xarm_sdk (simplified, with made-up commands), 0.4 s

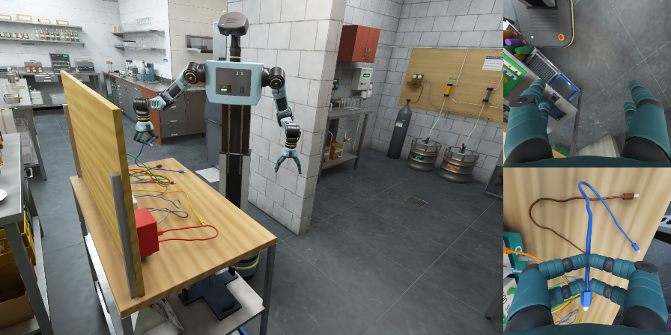R 311 -437 1049, 1 0 -100, -77 64 0, 0, tips 19 -4 110, 19 7 111, -19 9 108, -19 -9 108. L 271 339 953, 0 0 -100, 0 100 0, 112, tips 19 66 131, 19 -66 131, -19 -66 131, -19 66 131. Base. Camera 1671 204 1540, -92 -4 -39, -7 100 5
right.set_servo_cartesian([311.0, -436.9, 1049.0, -179.8, 0.3, -129.7])
right.set_gripper_position(0)
right.move_thumb(18.6, -4.4, 110.5)
right.move_index(18.6, 7.3, 110.5)
right.move_middle(-18.6, 9.0, 108.4)
right.move_ring(-18.6, -9.2, 108.0)
left.set_servo_cartesian([271.4, 338.6, 952.6, 179.9, -0.2, 180.0])
left.set_gripper_position(850)
left.move_thumb(18.6, 66.0, 131.1)
left.move_index(18.6, -66.1, 131.1)
left.move_middle(-18.6, -66.1, 131.1)
left.move_ring(-18.6, 66.0, 131.1)
base.move(0.0, 0.0, 0.0)

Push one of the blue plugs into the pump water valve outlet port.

right.set_servo_cartesian([275.2, -514.8, 1119.4, -180.1, -0.2, -162.4])
right.move_thumb(18.6, 3.7, 104.5)
right.move_index(18.6, -4.8, 101.5)
right.move_middle(-18.6, 0.9, 102.3)
right.move_ring(-18.6, -1.0, 102.9)
left.set_servo_cartesian([271.3, 338.7, 952.7, 179.8, -0.1, 180.0])
left.move_thumb(18.6, 66.1, 131.0)
left.move_ring(-18.6, 66.1, 131.0)
